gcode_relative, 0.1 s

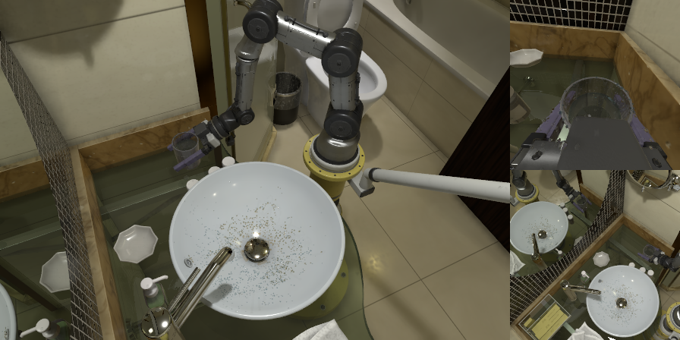R 417 -196 850, 89 -5 -45, -6 -100 0, 73. Camera 487 531 1670, -25 -56 -79, -91 41 0

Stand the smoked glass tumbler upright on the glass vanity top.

G91 G1 X0.0 Y0.0 Z0.0 A0.0 B0.0 C0.0 S66.9
